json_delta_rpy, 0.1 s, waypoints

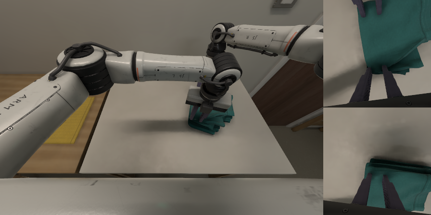R 540 -201 869, -21 6 -98, -27 -96 0, 28. L 392 -151 872, 9 -2 -100, -28 -96 0, 28. Base. Head 0 54. Camera 142 0 1295, 58 0 -81, 0 -100 0

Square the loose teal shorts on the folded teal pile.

{"right": {"position": {"x": 0.2, "y": -1.4, "z": -1.5}, "rotation": {"roll": -0.9, "pitch": -0.2, "yaw": 0.0}}, "left": {"position": {"x": -8.7, "y": 1.3, "z": -1.7}, "rotation": {"roll": -0.8, "pitch": 0.6, "yaw": 0.1}}, "base": {"forward": 0.4, "left": 0.0, "turn_left": 0.0}, "head": {"pan": 0.9, "tilt": -0.3}}
